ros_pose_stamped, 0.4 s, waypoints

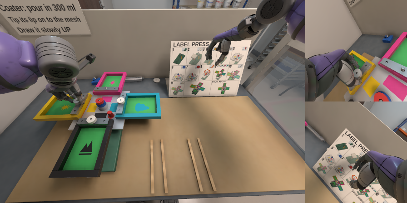R 618 -304 229, 0 0 -100, 97 25 0, 39, tips 15 20 124, 24 73 125, 6 74 125, -10 40 66. L 460 288 154, 0 0 -100, -37 -93 0, 30, tips 14 -25 124, 24 -69 125, 6 -70 125, -10 -41 63. Base. Head -3 50. Camera 178 -4 463, 65 -3 -76, -4 -100 0
right_pose: {position: {x: 0.6183, y: -0.3043, z: 0.2286}, orientation: {x: -0.611, y: -0.791, z: 0.000, w: 0.001}}
right_gripper: {position: 0.0389}
right_thumb: {thumb_x: 0.0149, thumb_y: 0.0198, thumb_z: 0.1241}
right_index: {index_x: 0.0236, index_y: 0.0734, index_z: 0.1249}
right_middle: {middle_x: 0.0059, middle_y: 0.0741, middle_z: 0.1253}
right_ring: {ring_x: -0.0097, ring_y: 0.0403, ring_z: 0.0658}
left_pose: {position: {x: 0.4600, y: 0.2881, z: 0.1544}, orientation: {x: 0.982, y: -0.190, z: 0.000, w: 0.001}}
left_gripper: {position: 0.0298}
left_thumb: {thumb_x: 0.0144, thumb_y: -0.0247, thumb_z: 0.1242}
left_index: {index_x: 0.0241, index_y: -0.0693, index_z: 0.1251}
left_middle: {middle_x: 0.0059, middle_y: -0.0698, middle_z: 0.1248}
left_ring: {ring_x: -0.0101, ring_y: -0.0407, ring_z: 0.0626}
base: {forward: 0.0000, left: 0.0000, turn_left: 0.000}
head: {pan: -0.044, tilt: 0.868}

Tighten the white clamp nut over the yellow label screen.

right_pose: {position: {x: 0.6177, y: -0.3039, z: 0.2287}, orientation: {x: -0.611, y: -0.792, z: 0.000, w: 0.001}}
right_gripper: {position: 0.0393}
right_thumb: {thumb_x: 0.0151, thumb_y: 0.0193, thumb_z: 0.1241}
right_index: {index_x: 0.0236, index_y: 0.0735, index_z: 0.1249}
right_middle: {middle_x: 0.0059, middle_y: 0.0742, middle_z: 0.1253}
right_ring: {ring_x: -0.0097, ring_y: 0.0403, ring_z: 0.0659}
left_pose: {position: {x: 0.4592, y: 0.2883, z: 0.1544}, orientation: {x: 0.983, y: -0.184, z: -0.001, w: 0.000}}
left_gripper: {position: 0.0232}
left_thumb: {thumb_x: 0.0149, thumb_y: -0.0281, thumb_z: 0.1242}
left_index: {index_x: 0.0241, index_y: -0.0655, index_z: 0.1251}
left_middle: {middle_x: 0.0059, middle_y: -0.0658, middle_z: 0.1248}
left_ring: {ring_x: -0.0101, ring_y: -0.0404, ring_z: 0.0658}
base: {forward: 0.0000, left: -0.0001, turn_left: 0.000}
